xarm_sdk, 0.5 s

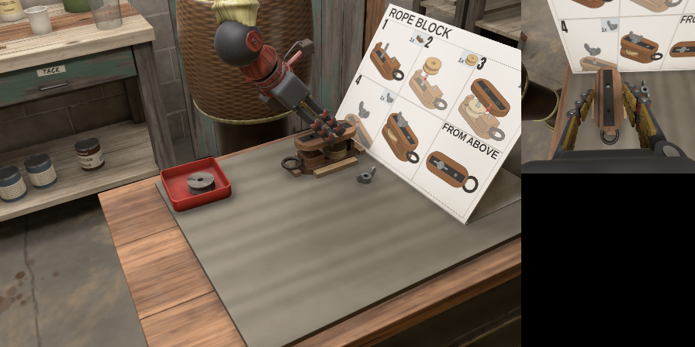R 495 92 102, -20 59 -79, 95 32 0, 59. Camera 1369 -144 621, -81 9 -57, 16 99 -7
arm.set_servo_cartesian([495.4, 91.9, 101.7, 180.0, -38.3, 108.9])
arm.set_gripper_position(378)

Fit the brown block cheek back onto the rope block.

arm.set_servo_cartesian([495.7, 90.8, 95.3, 179.9, -38.2, 108.9])
arm.set_gripper_position(320)
